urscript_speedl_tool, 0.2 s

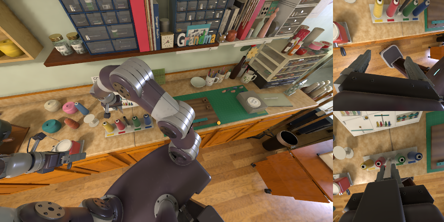R -299 563 405, -6 96 29, 98 0 22, 17. L -433 549 119, 25 90 36, 97 -22 -12, 94. Base. Head -38 56. Camera 827, 0 83 56, 100 0 0

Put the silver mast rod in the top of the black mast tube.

speedl(in_tool([-0.022, 0.003, 0.057, 0.00, 0.00, 0.00]), a=5) # right
rq_move(255) # right
speedl(in_tool([0.000, 0.000, 0.000, 0.00, 0.00, 0.00]), a=5) # left
rq_move(0) # left
set_base([0.000, 0.000, 0.00])
set_head([0.00, 0.00])
